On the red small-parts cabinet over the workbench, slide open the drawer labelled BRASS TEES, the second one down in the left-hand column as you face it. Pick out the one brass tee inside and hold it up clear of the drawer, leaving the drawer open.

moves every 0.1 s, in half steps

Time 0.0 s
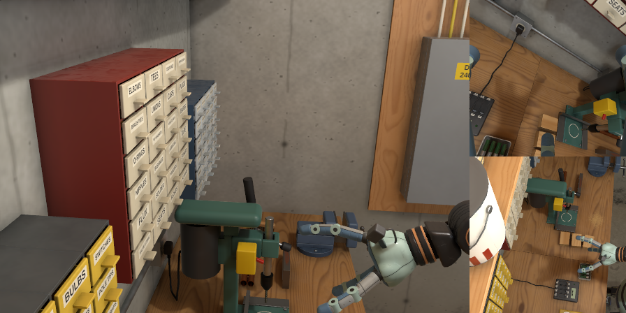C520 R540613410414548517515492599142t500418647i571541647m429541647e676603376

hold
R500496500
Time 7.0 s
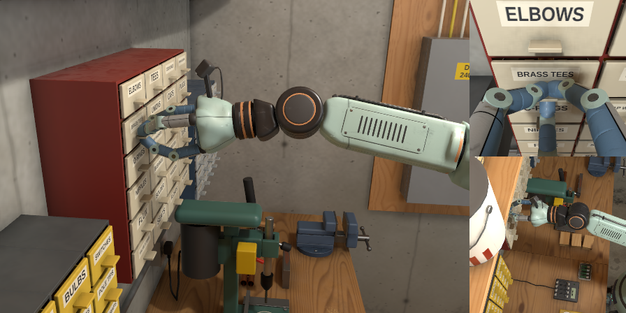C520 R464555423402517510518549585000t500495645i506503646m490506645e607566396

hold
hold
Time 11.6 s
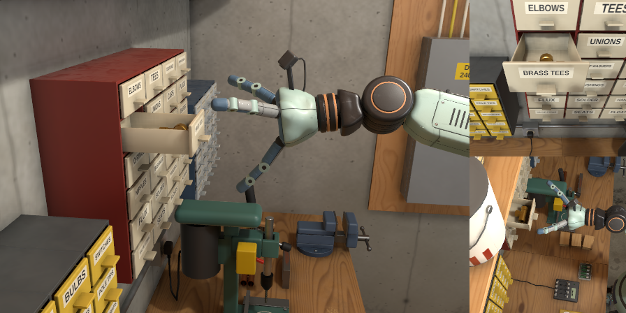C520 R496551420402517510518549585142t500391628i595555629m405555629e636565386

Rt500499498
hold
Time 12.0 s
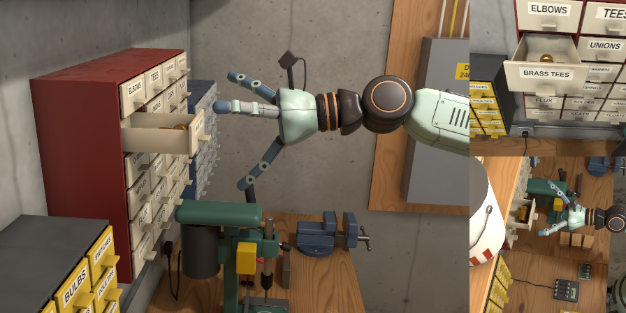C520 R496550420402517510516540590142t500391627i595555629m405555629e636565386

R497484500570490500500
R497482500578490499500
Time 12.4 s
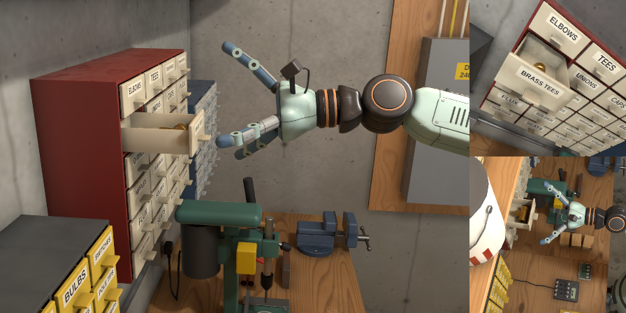C520 R495546420401512511510490599142t500391627i595555629m405555629e636565387

R494484501578492499500
R494482501578494499500
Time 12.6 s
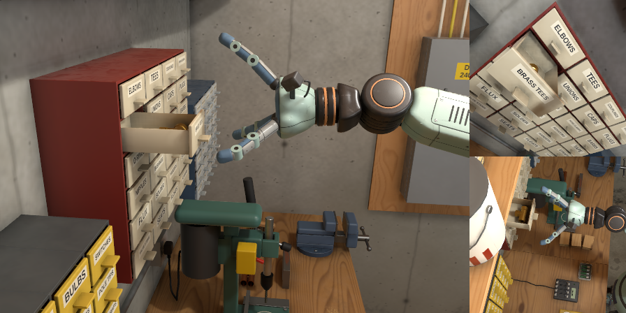C520 R494544420401508510506455589142t500391627i595555629m405555629e636565387

R492482501578496499500
R490484500578496499500
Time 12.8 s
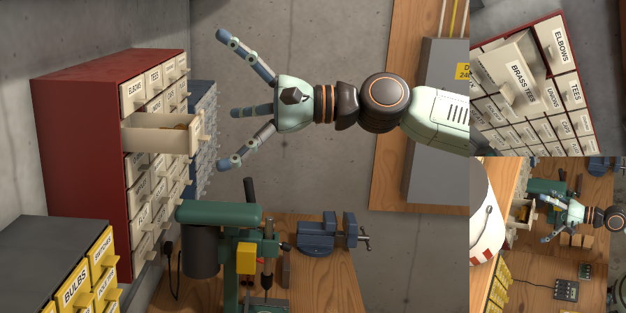C520 R493542420401505511504431572142t500391627i595555629m405555629e635565387

R490484500580498500500
R492482501580498500500
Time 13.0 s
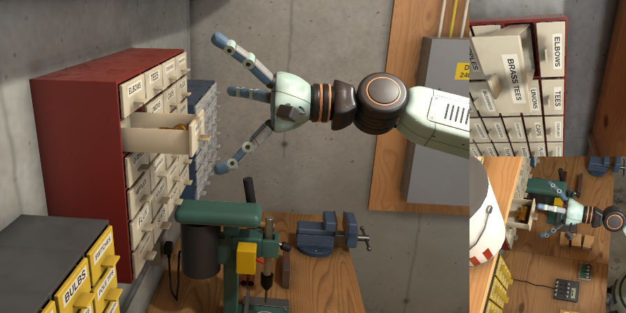C520 R492540420401502511504412548142t500391627i595555629m405555629e634565388

R492482501578500499500
R490484500578502499500
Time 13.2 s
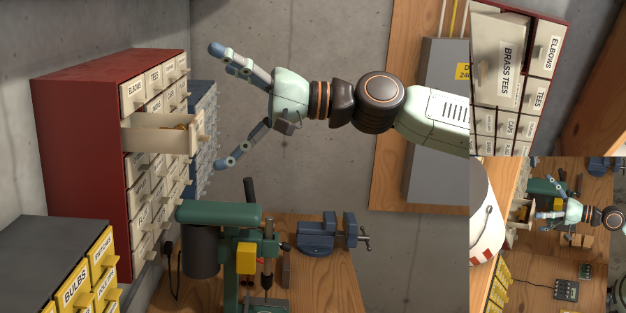C520 R492539421401500511503404528142t500391627i595555629m405555629e633565388

R487482500563502502500
R486474502531500506500
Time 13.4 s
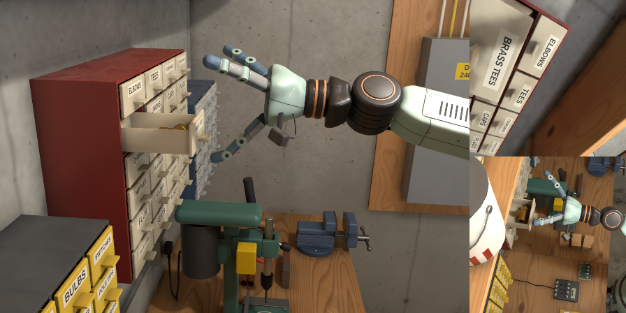C520 R490536421401495511505400500142t500391627i595555629m405555629e632565388

R489474502508500506500
R493478500500500507500
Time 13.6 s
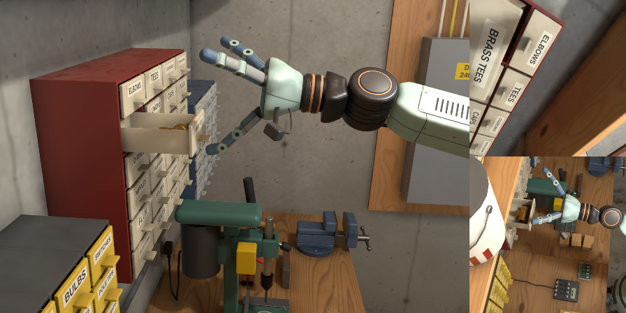C520 R489534421401494510506400499142t500391627i595555629m405555629e630564389

R496486499
R497494500500500503500
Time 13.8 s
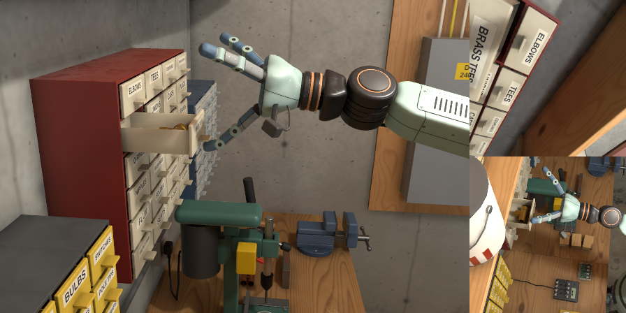C520 R488532421401492510508400499142t500391627i595555629m405555629e630564389

R500498500
hold
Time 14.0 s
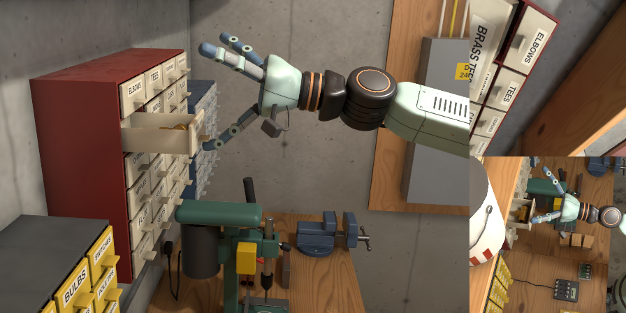C520 R488532421401491510509400499142t500391627i595555629m405555629e630564389

hold
Rt500505504i495497503m505497504
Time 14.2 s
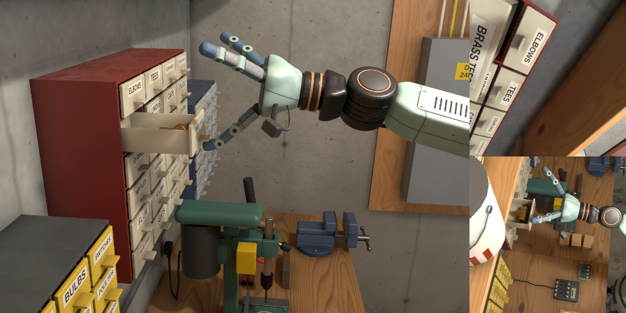C520 R488532421401491510509400499142t500391627i595555629m405555629e630564389

R500498500
Ri496497503m505497504
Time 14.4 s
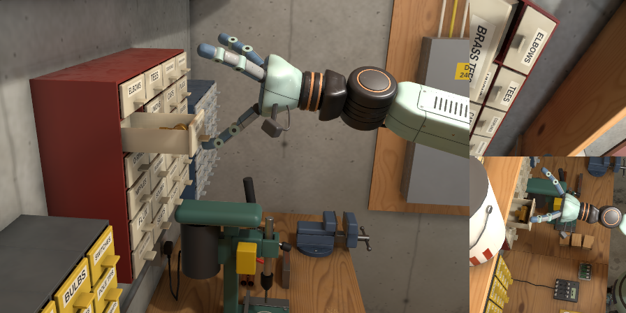C520 R488532421401491510509400499142t500393629i590552632m409553632e630564389

Rt500499498i495497503m505497503
Ri495497503
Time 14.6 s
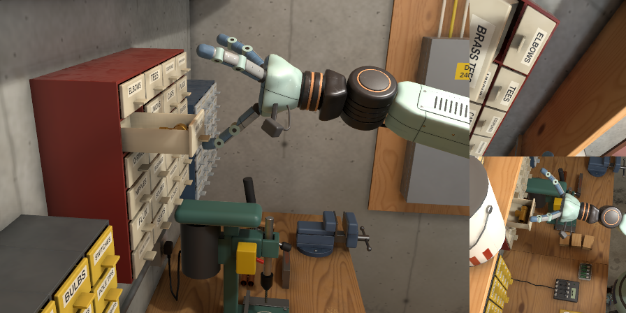C520 R488531421401491510509400499142t500392628i588551634m412551634e630564389

Rt500499499m504498503
Ri495498504m504497503
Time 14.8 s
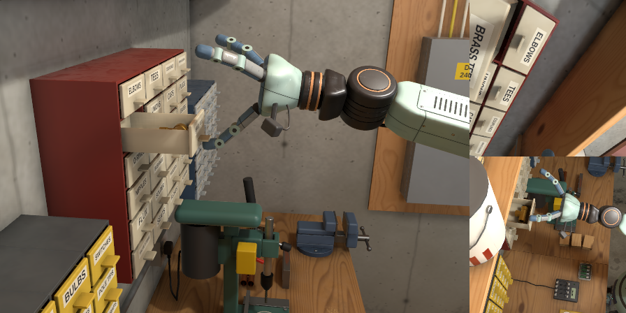C520 R488531421401491510509400499142t500392627i586549635m413550635e630564389

Ri496498503m504498503
Ri497498503m505497504
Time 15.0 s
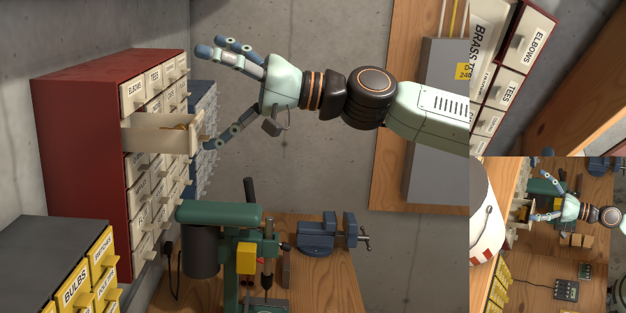C520 R488531421401491510509400499142t500391627i583548637m416549637e630564389

Ri497498503
Ri497498503m504498503
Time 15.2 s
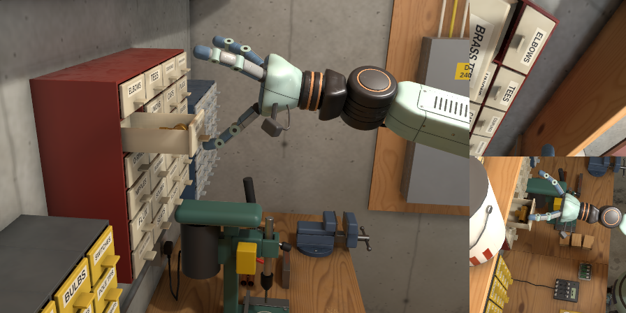C520 R488531421401491510509400499142t500391627i582547638m418547639e630564389

Ri496498503m504498503
Ri496498503m504498503
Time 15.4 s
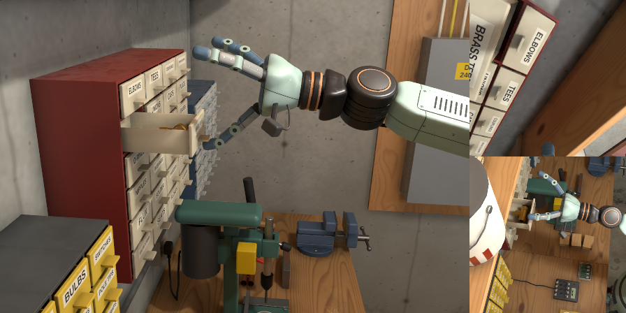C520 R488531421401491510509400499142t500391627i579546641m421546641e630564389

Ri496498503m503498503
Ri496498503m503498503
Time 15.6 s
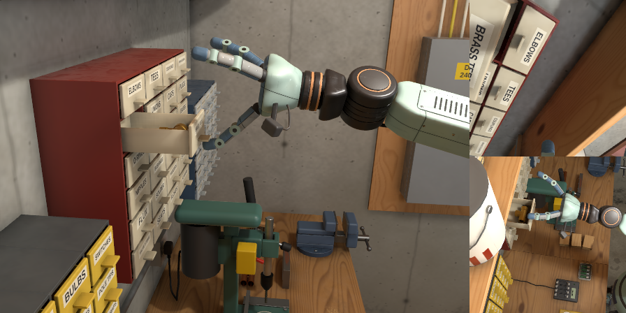C520 R488531421401491510509400499142t500391627i577545642m422545642e630564389

Ri496497503m504497503
Ri496497503m506497503
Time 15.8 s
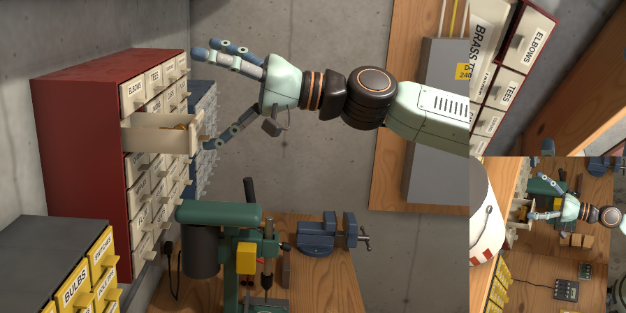C520 R488531421401491510509400499142t500391627i575543644m425544644e630564389

Ri495497503m506496503
Ri495497502
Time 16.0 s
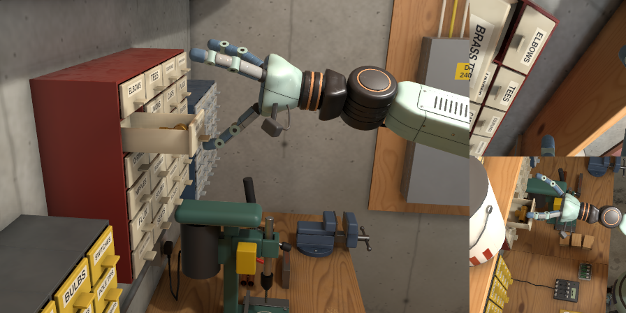C520 R488531421401491510509400499142t500391627i572541646m428541646e630564389

Ri495497501
Ri495497500m506497500
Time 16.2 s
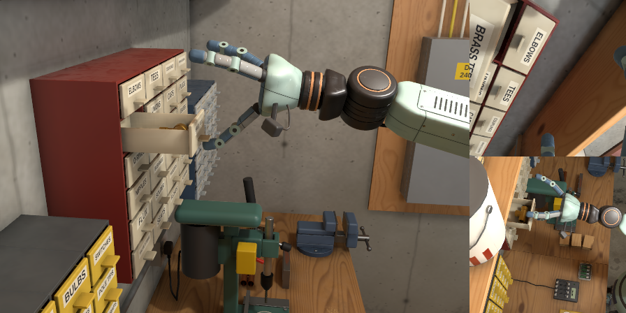C520 R488531421401491510509400499142t500391627i569539647m430540646e630564389

Ri496498500m505497500
Ri496498500m505498500
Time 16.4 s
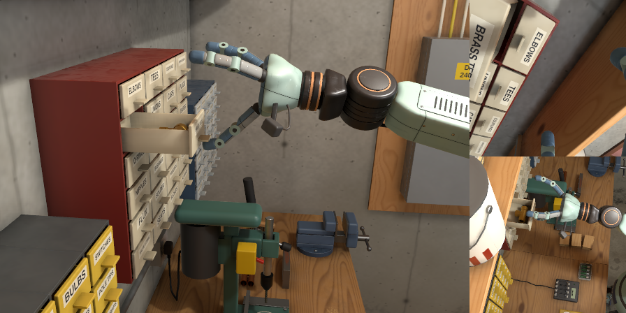C520 R488531421401491510509400499142t500391627i566538647m434538646e630564389

Ri495498500m505497500
Ri496498500m505497500
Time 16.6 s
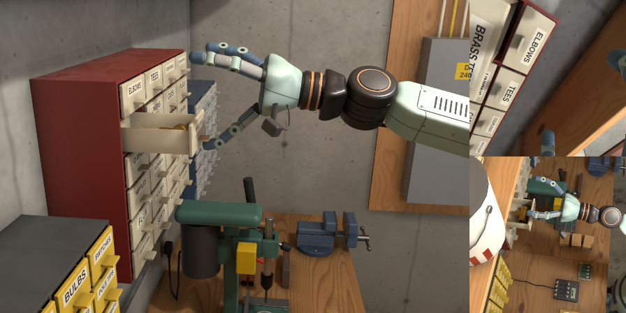C520 R488531421401491510509400499142t500391627i563536647m437536647e630564389

Ri496498500m504497500
Ri496497500m504497500
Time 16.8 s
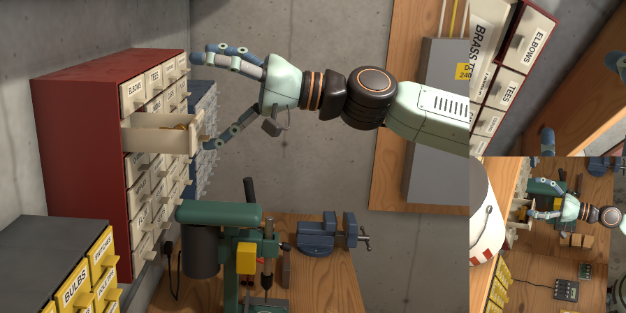C520 R488531421401491510509400499142t500391627i561535647m440535647e630564389

Ri496498500m504498500
Ri496498500m505498500
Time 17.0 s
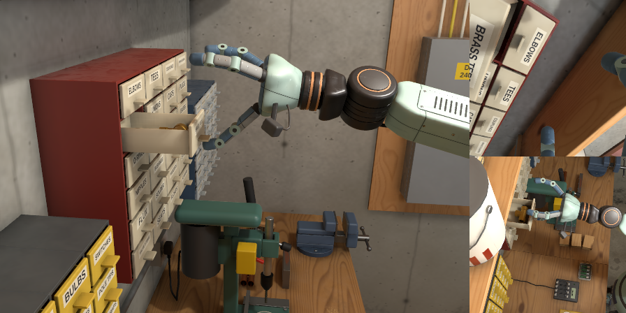C520 R488531421401491510509400499142t500391627i558534647m442533647e630564389

Ri496498500m505498500
Ri496497500m505497500
